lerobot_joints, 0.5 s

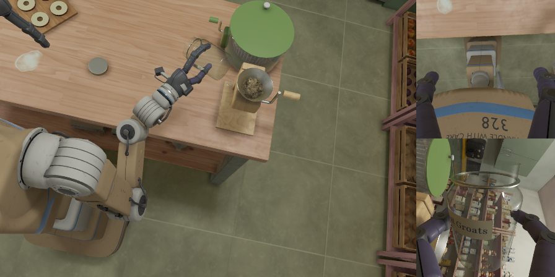R joints -12 16 -1 126 39 -26 -15, 439 -484 334, 86 -51 3, 8 20 98, 74, tips 0 -48 146, 0 43 146. L joints 162 -19 -124 79 -22 75 -53, 280 -49 497, 0 0 -100, 0 -100 0, 126, tips 0 75 146, 0 -74 147. Torso joints 724. Camera -63 -475 1175, 30 -7 -95, 19 -97 13
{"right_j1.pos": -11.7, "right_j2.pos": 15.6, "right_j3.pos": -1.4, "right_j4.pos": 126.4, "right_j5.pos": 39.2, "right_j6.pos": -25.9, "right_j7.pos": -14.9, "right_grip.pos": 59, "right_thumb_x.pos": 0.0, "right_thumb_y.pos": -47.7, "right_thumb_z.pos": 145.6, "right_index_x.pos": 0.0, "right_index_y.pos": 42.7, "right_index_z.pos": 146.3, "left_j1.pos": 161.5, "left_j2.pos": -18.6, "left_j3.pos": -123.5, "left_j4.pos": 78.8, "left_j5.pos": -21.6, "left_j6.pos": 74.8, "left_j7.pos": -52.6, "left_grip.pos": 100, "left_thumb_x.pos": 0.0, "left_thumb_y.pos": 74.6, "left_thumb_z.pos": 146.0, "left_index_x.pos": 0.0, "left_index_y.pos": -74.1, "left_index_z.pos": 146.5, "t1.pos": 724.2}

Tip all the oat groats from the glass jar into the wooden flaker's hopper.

{"right_j1.pos": -22.9, "right_j2.pos": 13.3, "right_j3.pos": -10.3, "right_j4.pos": 130.0, "right_j5.pos": 31.1, "right_j6.pos": -16.7, "right_j7.pos": 18.6, "right_grip.pos": 47, "right_thumb_x.pos": 0.0, "right_thumb_y.pos": -11.9, "right_thumb_z.pos": 138.7, "right_index_x.pos": 0.0, "right_index_y.pos": -9.3, "right_index_z.pos": 127.3, "left_j1.pos": 161.5, "left_j2.pos": -18.7, "left_j3.pos": -123.6, "left_j4.pos": 78.7, "left_j5.pos": -21.5, "left_j6.pos": 74.8, "left_j7.pos": -52.6, "left_grip.pos": 100, "left_thumb_x.pos": 0.0, "left_thumb_y.pos": 74.6, "left_thumb_z.pos": 146.0, "left_index_x.pos": 0.0, "left_index_y.pos": -74.1, "left_index_z.pos": 146.5, "t1.pos": 724.1}
